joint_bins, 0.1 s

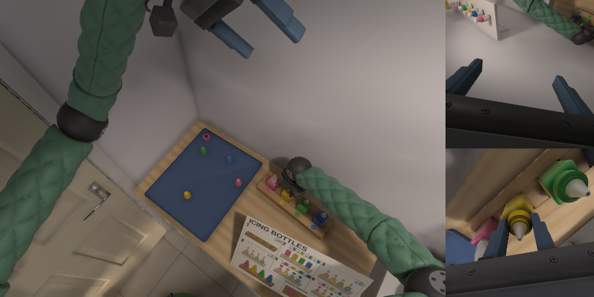R joints 91 55 -123 95 -93 58 96, 764 -428 109, 0 0 -100, -82 -57 0, 35. L joints 91 -6 -34 86 -94 97 -115, 658 -281 910, 0 -75 -67, 42 61 -68, 110. Torso joints 914. Base. Camera 335 -315 1169, 46 17 -87, 25 -97 -6

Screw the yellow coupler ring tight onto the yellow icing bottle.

123 127 130 125 126 127 167 55 125 129 127 131 127 127 128 255 136 128 128 128
